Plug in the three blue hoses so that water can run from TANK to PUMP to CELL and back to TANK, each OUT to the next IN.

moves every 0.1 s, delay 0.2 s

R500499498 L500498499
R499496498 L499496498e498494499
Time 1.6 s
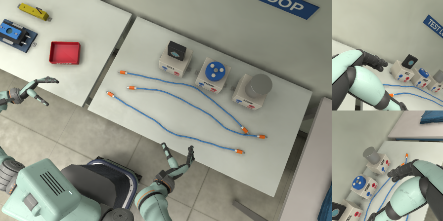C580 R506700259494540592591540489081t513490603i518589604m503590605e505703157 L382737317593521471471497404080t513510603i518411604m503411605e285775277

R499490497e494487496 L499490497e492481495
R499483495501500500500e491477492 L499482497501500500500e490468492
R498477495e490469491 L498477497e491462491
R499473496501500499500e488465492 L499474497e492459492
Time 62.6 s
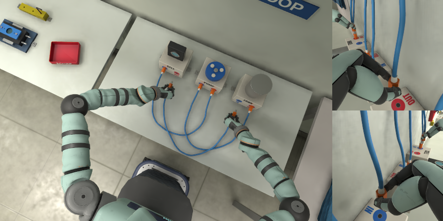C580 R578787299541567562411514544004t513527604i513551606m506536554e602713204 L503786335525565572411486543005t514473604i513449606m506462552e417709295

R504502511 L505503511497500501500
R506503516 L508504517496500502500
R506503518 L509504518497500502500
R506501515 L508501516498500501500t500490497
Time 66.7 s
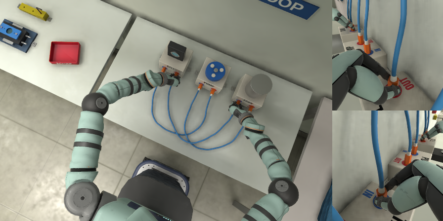C580 R585788313541567562411514544004t514528604i513551606m506538552e592708220 L510789350523570568411486544003t514471604i513449606m506462552e435708296

Lt503479492i504523490
Rt502517494i503482493 Lt503476490i505526488
Rt501509497i501491497 Lt501488496i502514495
Rt499500500i499500500 Lt500501500i501500500
Rt500499500i499501500 Li500499500
R498498497t500498500i500501500 Lt500502500i500499500
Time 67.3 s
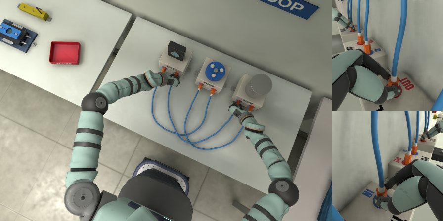C580 R585788313541567562411514544004t514529604i514552606m506538553e592708220 L510789350523570568411486544003t514471604i513448606m506462552e434708296

Rt500498500i500502500 L499498498t500502500i500499500
Rt500497500i500502500 Lt500503500i500498500
Rt500492500i500508500m500499503 Lt500508500i500491499m500501504
Rt499492500i499507499m500498506 Lt500508500i500492499m500501505
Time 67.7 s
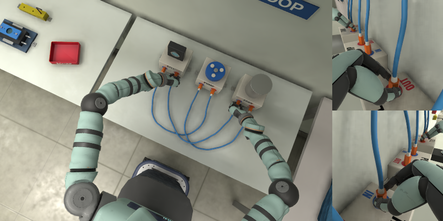C580 R585788313541567562411514544008t514526604i514554606m506538553e592708220 L510788349523570568411486544007t514474604i513446606m506462552e434708296

Rm500498506 Lm499500506
Rm500499506 Lt499503500i500498500m499500505
Ri500501500 Lt499502500m500500505
hold
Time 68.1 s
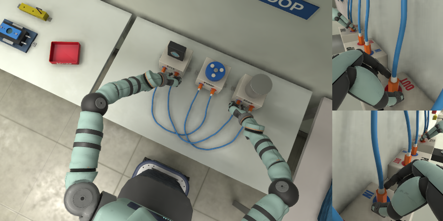C580 R585788313541567562411514544018t513518604i513561605m506536559e592708220 L510788349523570568411486544018t513482604i513438605m505463558e434708296

R499496497m500501501 L498496497i500501500m500500502
R497493494 L497493494
R495488489m500500501 L495487489
R493481483 L492481484
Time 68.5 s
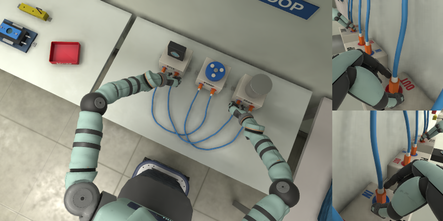C580 R585787312541567562411514544019t513518604i513562605m506536562e593708219 L509788349523570568411486544019t513483604i513438605m505464562e434707296

R492475478 L488475481
R494472474 L484471479
R496469471 L480469479
R497467469 L478468479
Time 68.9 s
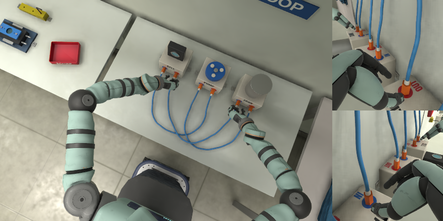C580 R582779305541567562411514544019t513517604i513562605m506536562e599704212 L505779342523570568411486544019t513483604i513438605m505464562e427699296

R499471472 L479471482
R500480480 L485478487
R499488489 L491487493
R499495495
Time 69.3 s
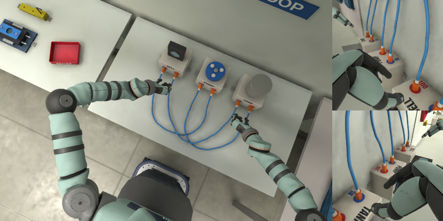C580 R581766292541566562411514544019t513517604i513562605m506536562e605695199 L496766334523570568411486544019t513483604i513438605m505464562e415686294

L499499500
hold
hold
hold
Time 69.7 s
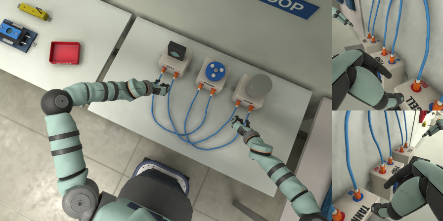C580 R581765291541567562411514544019t513517604i513562605m506536562e606692196 L495765333523570568411486544019t513483604i513438605m505464562e413683292

R500498499
L500498500
L500498500
hold
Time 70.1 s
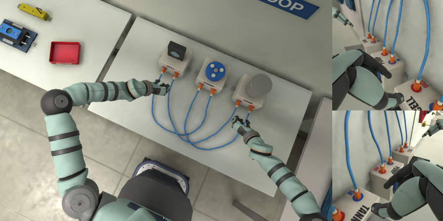C580 R581764291541567562411514544019t513517604i513562605m506536562e606692196 L495765333523570568411486544019t513483604i513438605m505464562e412683292

hold
R499498499
hold
hold
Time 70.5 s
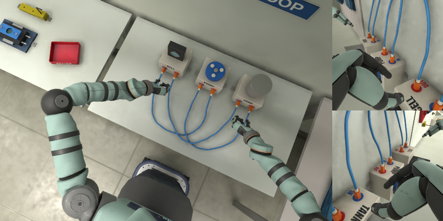C580 R581764291541567562411514544019t513517604i513562605m506536562e606692196 L495765333523570568411486544019t513483604i513438605m505464562e413683292

hold
hold
hold
hold
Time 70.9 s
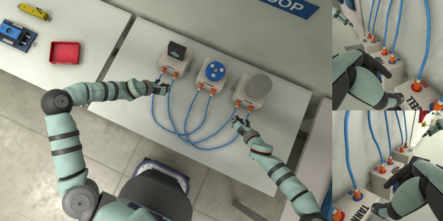C580 R581764291541567562411514544019t513517604i513562605m506536562e606692196 L495765333523570568411486544019t513483604i513438605m505464562e413683292

done
